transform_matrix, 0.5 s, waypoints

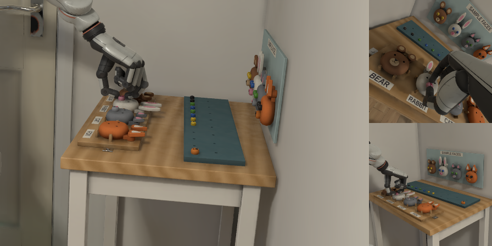R 522 -9 30, 1 -2 -100, 92 -39 1, 3, tips 24 48 154, 26 82 156, 9 63 91, -14 60 81, -31 59 74. Base. Camera -6 -1598 460, 40 87 -28, 92 -39 8
matrix: 0.389 0.921 0.006 0.522 0.921 -0.389 -0.018 -0.009 -0.014 0.012 -1.000 0.030; gripper: 0.003; thumb: 0.024 0.048 0.154; index: 0.026 0.082 0.156; middle: 0.009 0.063 0.091; ring: -0.014 0.060 0.081; little: -0.031 0.059 0.074
base: 0.000 0.000 0.000

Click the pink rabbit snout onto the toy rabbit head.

matrix: 0.390 0.921 -0.007 0.520 0.921 -0.390 -0.016 -0.008 -0.018 0.000 -1.000 0.023; gripper: 0.000; thumb: 0.025 0.056 0.150; index: 0.027 0.074 0.152; middle: 0.009 0.064 0.090; ring: -0.014 0.060 0.080; little: -0.031 0.059 0.073
